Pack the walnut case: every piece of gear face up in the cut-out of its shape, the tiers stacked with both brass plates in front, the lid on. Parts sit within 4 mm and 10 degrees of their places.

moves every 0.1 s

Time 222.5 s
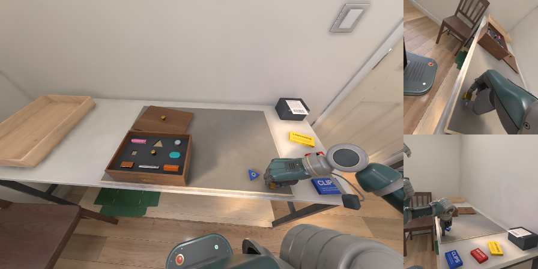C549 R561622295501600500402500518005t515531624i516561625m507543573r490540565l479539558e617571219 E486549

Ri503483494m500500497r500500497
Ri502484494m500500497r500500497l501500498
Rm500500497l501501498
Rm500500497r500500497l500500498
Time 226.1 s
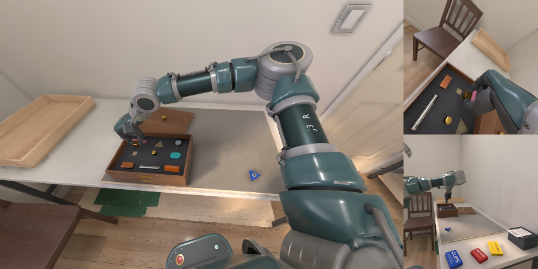C549 R435601325501600500400501508006t515532624i516560625m507545562r490543556l478542551e540535324 E486549

R482519494
R493516497500500500500
R499509499
hold
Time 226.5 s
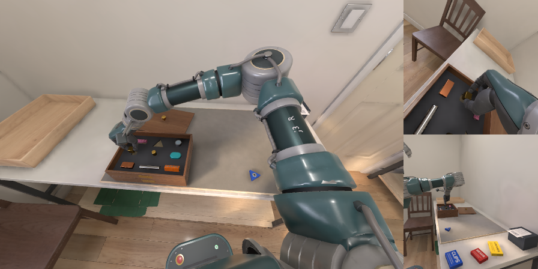C549 R430607323501600500400501508006t515532624i516560625m507545562r490543556l478542551e534538325 E486549

hold
hold
Rt503518494
hold
R500500498
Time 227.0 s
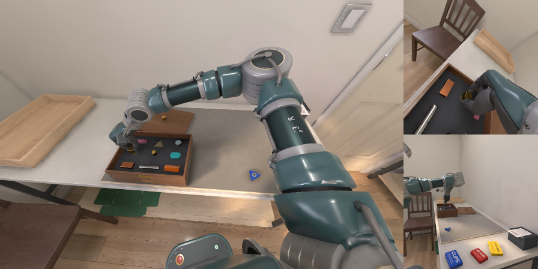C549 R430607323500600500400500508006t515532624i516560625m507545562r490543556l478542551e535538325 E486549

hold
hold
R499499499
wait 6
R500503499500499500500
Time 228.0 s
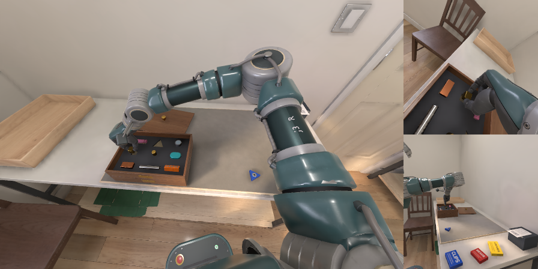C549 R430607323500600500400500508006t515532624i516560625m507545562r490543556l478542551e535538325 E486549

R501506499
R501507499500499500500
R500506499
R499505499
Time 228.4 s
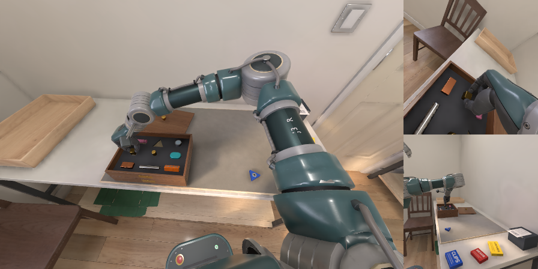C549 R431610323500600500400500506006t515532624i516560625m507545562r490543556l478542551e535540325 E486549

R499505499t501513496i502488496
Rt501505499i501496499
Rt500499500i500501500
R499500498i500501500
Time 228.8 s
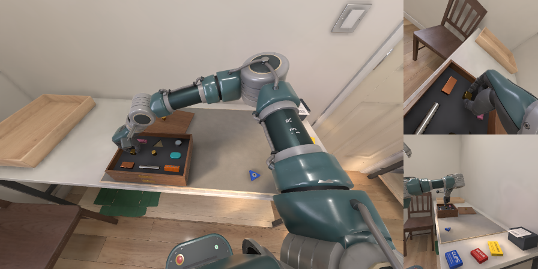C549 R431611323500600500400500506008t515531624i516562626m507545562r490543556l478542551e535540325 E486549

Rt500498500i500501500
Rt500498500i500502500
Rt500495500i499505500m500500502r500499501l500499501
Rr500499502l501498504
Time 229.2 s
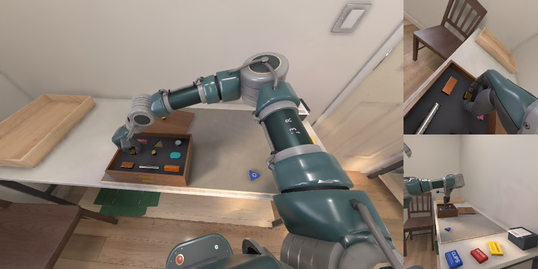C549 R431611323500600500400500506012t515528624i515564626m507545563r490543556l478542551e534540325 E486549

Rt500497500m500499507r500498506l500499503
Rm499498508r500499504l501498506
Ri500501500r500497504l500500503
Rm499501503r500498504l500500503
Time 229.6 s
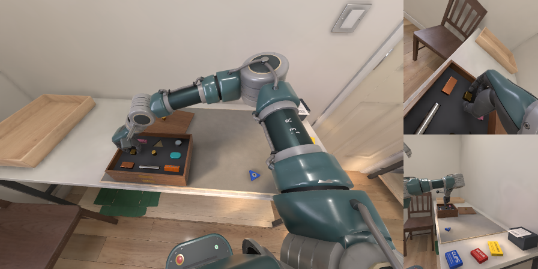C549 R431611323500600500400500506016t515525624i515569626m506543571r490540562l478540557e534540325 E486549

Rm500500502l500500502
Rm500500502
Rm500500502r500501501
R500499499m500500502r500501501l501500501
R500496499r500501501
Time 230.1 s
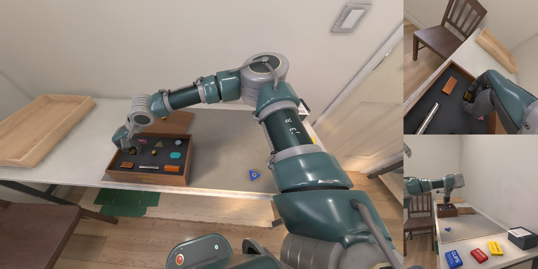C549 R431611323500600500400500506016t515525624i515569626m506543573r490539565l478540558e534540325 E486549

R499491499l501499501
R499484499r500500501
R501478499e504489498
R510474497e512485497
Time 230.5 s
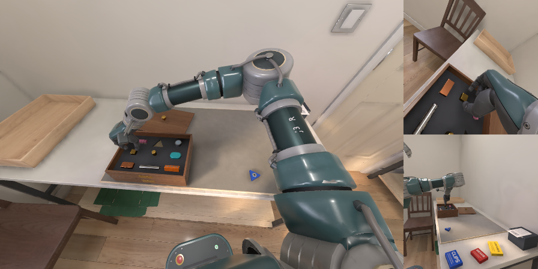C549 R431605323500600500400500506016t515525624i515569626m506543574r490540566l479539560e536537325 E486549

R517473495e520487497
R517479495e519490497
R513488497
R506495498
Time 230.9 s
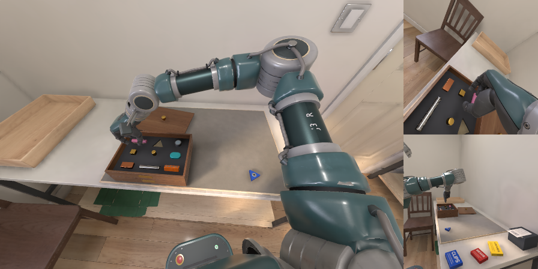C549 R437596322500600500400500507016t515525624i515569626m506543574r490540566l479539560e543532324 E486549

hold
R499500498500500500500
hold
R500500499
Rt500496501i501505501m500500504
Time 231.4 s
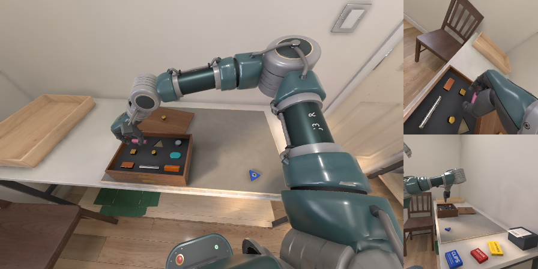C549 R438596322500600500400500506016t515525624i515569626m506543574r490540566l479539560e543532324 E486549

Rt500485502i500517501m499505522
Rt500473501i506529500m498527543
Rt500469498i505527498m498551545
Rt500476496i506520497m500552529
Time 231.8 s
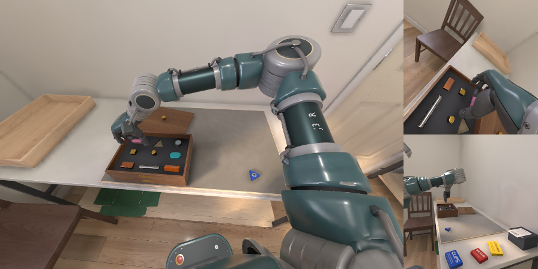C549 R438596322500600500400500507065t515501626i519596626m504566617r490540566l479539560e544532324 E486549

Rt500487497i505510498m502536508
Rm502520500
hold
hold
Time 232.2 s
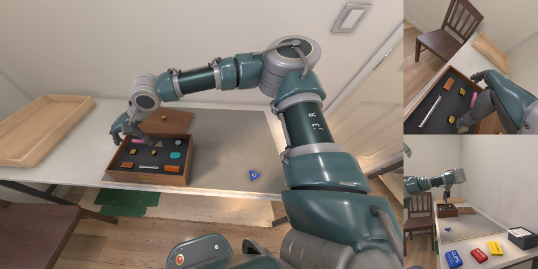C549 R438596322500600500400500507096t515488623i524606624m506605625r490540566l479539560e543532324 E486549

Rm500501500
hold
R499499499
R500494498
R504489498500498500500t500508502i500497501m500497500
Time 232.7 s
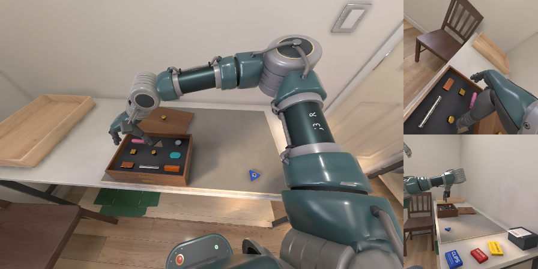C549 R438595322500600500400500506096t515488623i524606624m506606625r490540566l479539560e544532323 E486549

R518490496500494500500t500514501i500492501m500491500
R533496493500491500500t500516501i500489501m500488500
R545502491500488500500t500512500i500488500m500488500e543512495
R550506490500485500500t500511500i500489500m500488500e547515492
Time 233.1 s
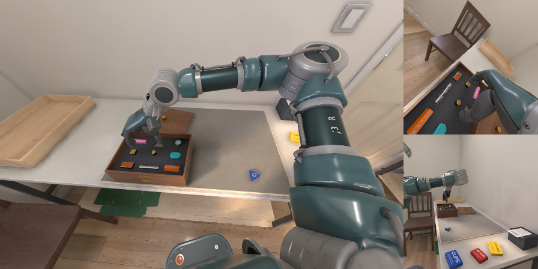C549 R453593319500600501400500492072t515505624i524592626m506593625r490540566l479539560e556534322 E486549

R551509490500484499500t500513500i500489500m500488500
R551510490499485499500t500512500i500489500m500488500
R551510490499485499500t500504500i500489500m500488500
R552509490500484499500t500502500i500495500m500495500e545517480
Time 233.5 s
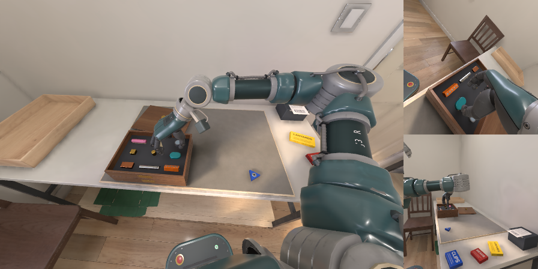C549 R472597316500600500404500473048t515517624i524580626m506580625r490540566l479539560e576543317 E486549

R552509490500484500500t500502500i500495500m500495500e541514477
R552509490499485499500t500504500i500498500m500499500r500501499
R552509490499485499500t501500500i500498500m500498500r500501500
R552509490500484499500t500502500i500497500m500498500
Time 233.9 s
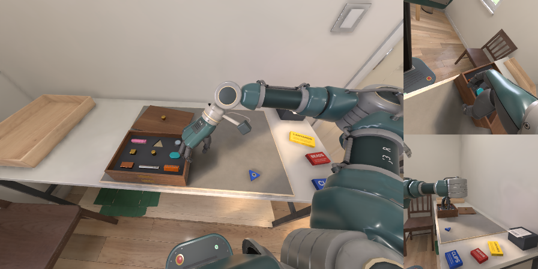C549 R494600312500600500412500452042t515519624i524576626m506576625r490540566l479539560e592549306 E486549

R552509490500484499500t500499500i500499500m500499500
R552509490500485499500e528506469
R552509490500485499500
R552509490500485499500
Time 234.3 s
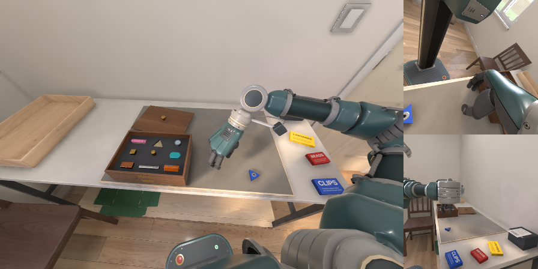C549 R516604309500600501425500434042t515518624i524575626m506575625r490541566l479539560e605552293 E486549

R552509491499484499500
R551508491499484499500t500501500
R547508491500486499500
R542507492500488499500
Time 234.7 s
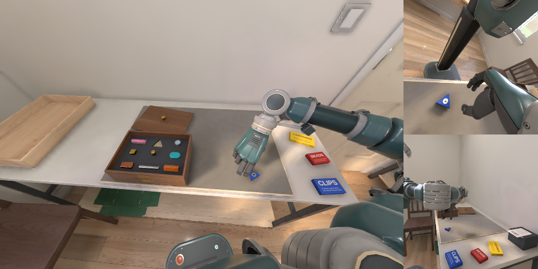C549 R537607305499600500441500419042t515518624i524575626m506575625r490541566l479539560e613555279 E486549

R531505494500491499500
R519503496500494499500
R508502498
hold
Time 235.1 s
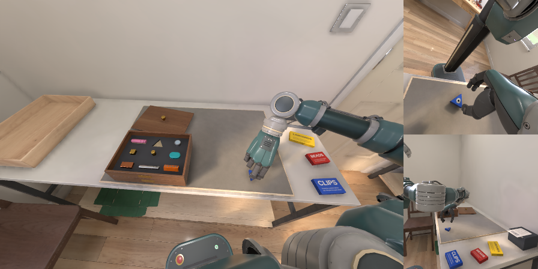C549 R547609304500600500449500414041t515518624i524575626m506575625r490541566l479539560e616555274 E486549

hold
hold
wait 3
R500506499
R500513500
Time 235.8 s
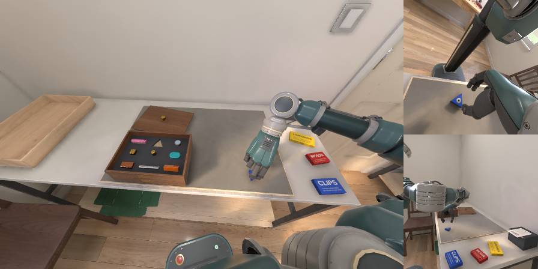C549 R547610304500600500449500414041t515518624i524575626m506575625r490541566l479539560e616555274 E486549

R500522500
R500528500i500499500
R500525499t500505499i500497499m500498499r500500499l500500499
R500518499t500502500i500499500m500498500r500499500l500501500
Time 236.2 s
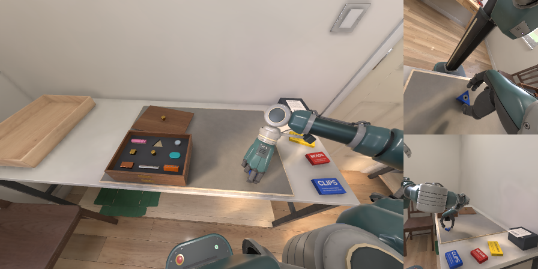C549 R547620304500600500449500414040t515519624i524574625m506575625r490541566l479539560e615557275 E486549

R499509499t500504500i500497500
Rt500499500i500501500r500500501
Rt500499500
Rt500502500i500497500m500498500l500499500
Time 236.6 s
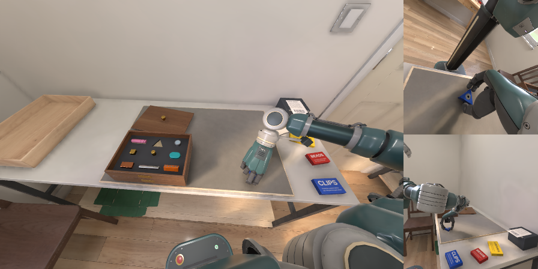C549 R547623304500600500449500414037t515521624i524573625m506573625r490540566l479540560e615557275 E486549

Rt500508500i500490500m500492500
Rt500501500i500499500m500499500
Rt500506499i499498499m500497499r500500498l500500499
Rt501510498i499497499m500496499r500500497l501500497
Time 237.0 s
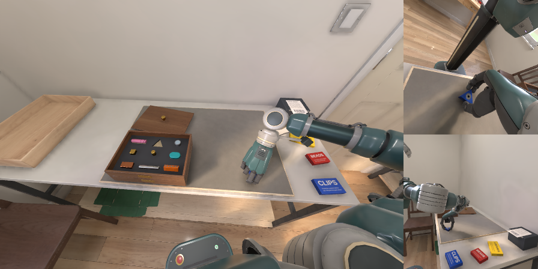C549 R547623304500600500449500414028t515526624i523569625m506569625r490540566l479539559e615557275 E486549

Rt501512497i499494499m500493498
Rr500500497
Rt500509498m500496499r500500497l501500497
Ri499494499
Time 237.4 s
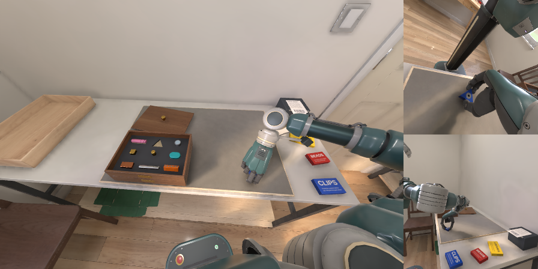C549 R547623304500600500449500414023t515529624i524568625m506567625r491540562l480539556e615557275 E486549

Rr500500497
Rm500496499r500500497l500500498
R500499499
R500495499t501510498m500495499r499501497l500501498
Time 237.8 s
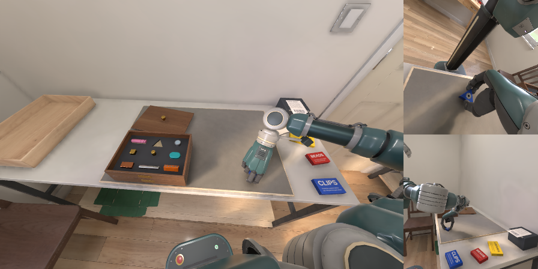C549 R547622304500600500449500414023t515529624i523567625m506566625r491540559l479539553e615557275 E486549

R499488499
R499476498
R498465499500501500500r500501499l500501499
R492457501500502500500
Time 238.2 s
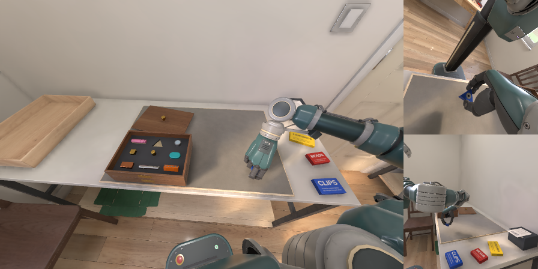C549 R547611304500600500448500414023t515529624i524567625m506566625r490541557l479540552e615556274 E486549

R482456504500503500500
R468469509500505500500i499494498r500501499l500501499
R455484513500507500500
R449495515499509500500
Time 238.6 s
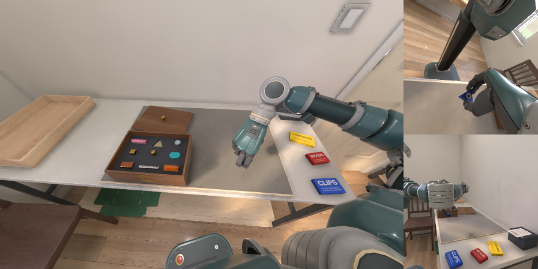C549 R535600308500600501443500418023t515529624i523567625m506566625r490542556l478541551e611554284 E486549

R448499515500509500500
R448500515500509500500
R448500515500509500500
R448500515501510500500
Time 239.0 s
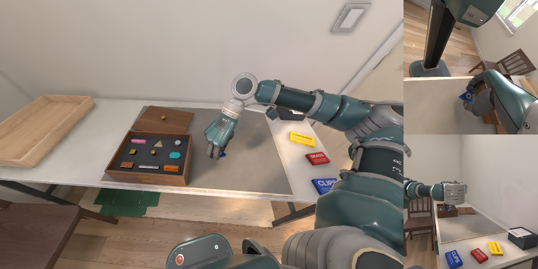C549 R511600315501600499431500427023t515529624i523567625m506566625r490542556l478542551e599554300 E486549

R448500515501510501500
R448500515501509501500
R448500515501509500500
R448500515501509500500
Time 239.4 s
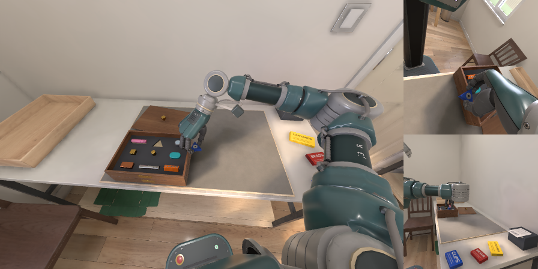C549 R489600322501600500422501437023t515529624i523567625m506566625r490542556l478542551e584555312 E486549

R448500516501509501500
R448501516501510501500
R449501515500510500500
R449501515500509500500
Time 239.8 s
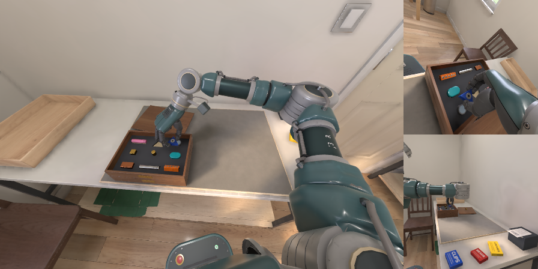C549 R468600328501600499414500448023t515529624i523567625m506566625r490542556l478542551e567555321 E486549

R450502515501509501500
R459509512501507501500
R471517509501505500500
R484519505501503500500
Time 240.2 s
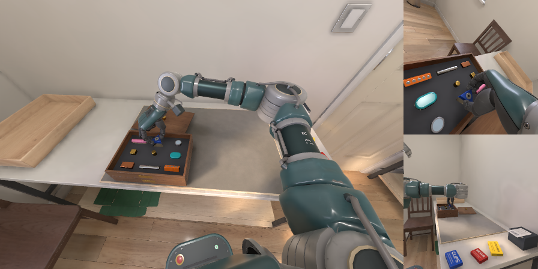C549 R453603333500600499410500456023t515529624i523567625m506566625r490542556l478542551e552557325 E486549

R493515502
R498508499
hold
R500500499
hold
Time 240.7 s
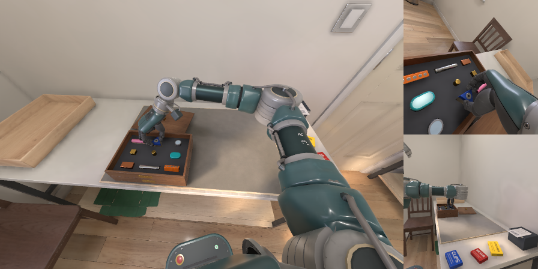C549 R452607333500600500410500457023t515529624i523567625m506566625r490542556l478542551e551559326 E486549

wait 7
R500501499
R500502500501498500500
R501502500501497500500
R500502499500497500500
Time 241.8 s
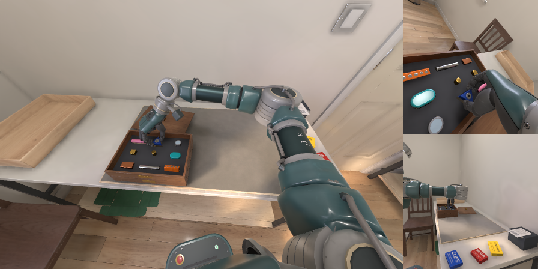C549 R452608334500600501411500455023t515529624i523567625m506566625r490542556l478542551e551559326 E486549

R500504499
R499505499
R500505499
R500505499t500507498i499496499m501497498r500501500
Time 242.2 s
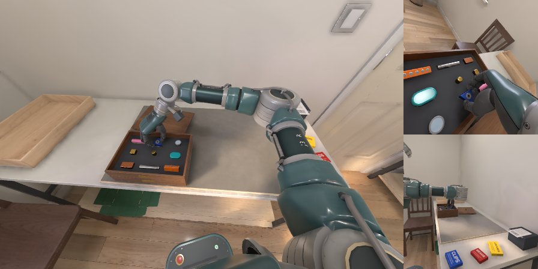C549 R452610334500600500412500453023t515529624i523567625m506566625r490542556l478542551e551561326 E486549

Rt500502500i500499500m500499500
R499501499t500499500i500501500m500501500r500499500
Rt500499500i500501500m500501500r500499500
Rt500498500i500502500m500502500
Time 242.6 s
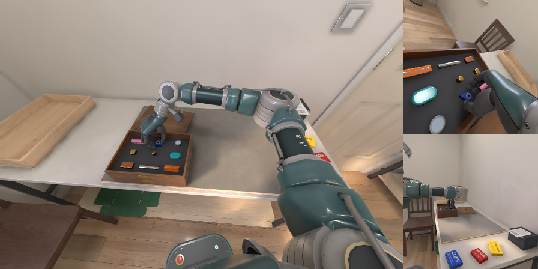C549 R452611334500600500412500453026t515527624i524569625m506567625r490542556l478542551e551561326 E486549

Rt500498500i500502500m500503500
Rt500493500i500506500m500506500r500500501l500499501
Rt500492500i500506500m500506500r500498503
Rt500495500i500504500r500499506l500499504
